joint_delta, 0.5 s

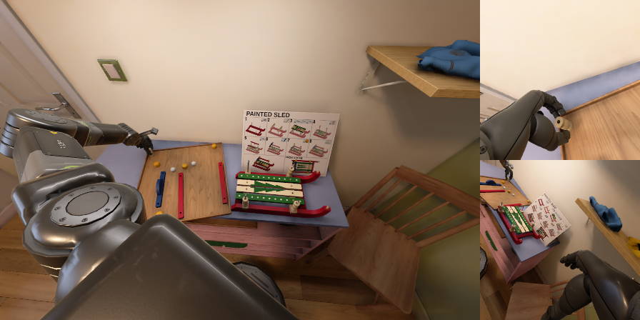R joints 73 59 -30 78 95 -103 -36, 470 -398 410, 0 0 -100, 57 82 0, 96, tips 15 -12 123, 21 106 124, 4 106 125, -13 107 122, -28 104 102. L joints 70 88 -117 61 78 -17 53, 281 787 46, 0 0 -100, -57 -83 0, 29, tips 15 -25 125, 24 -68 125, 6 -69 126, -10 -40 66, -22 -39 59. Torso joints 368. Base. Head 34 49. Camera 57 46 657, 54 37 -75, 57 -82 0

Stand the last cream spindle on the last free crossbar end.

L500500500501496500505483t500493500i500510500m500506500r500500500l500500500 B500500500 E499500
